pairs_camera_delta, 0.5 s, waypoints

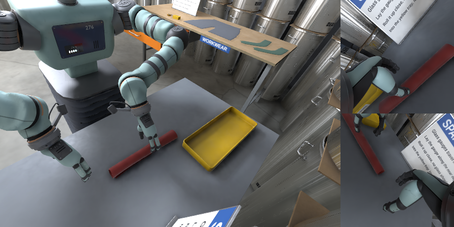R -267 154 462, -20 66 73, 83 50 -22, 63, tips 13 1 104, 18 77 105, 3 77 105. L -80 103 568, -11 70 71, -67 -58 47, 53, tips 13 -7 105, 18 -72 105, 4 -72 105. Base. Camera 550, 12 -70 -70

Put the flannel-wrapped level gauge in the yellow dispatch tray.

R: position x=-1 y=-1 z=+0 rotation rx=+0.0 ry=+0.0 rz=+0.0 grip=+1 thumb thumb_x=+0 thumb_y=+0 thumb_z=+0 index index_x=+0 index_y=-1 index_z=+0 middle middle_x=+0 middle_y=+0 middle_z=+0 | L: position x=-8 y=+22 z=+25 rotation rx=-0.1 ry=-0.3 rz=-0.3 grip=-10 thumb thumb_x=+0 thumb_y=-5 thumb_z=+0 index index_x=+0 index_y=+6 index_z=+0 middle middle_x=+0 middle_y=+6 middle_z=+0 | base forward=+0 left=+0 turn_left=+0.0
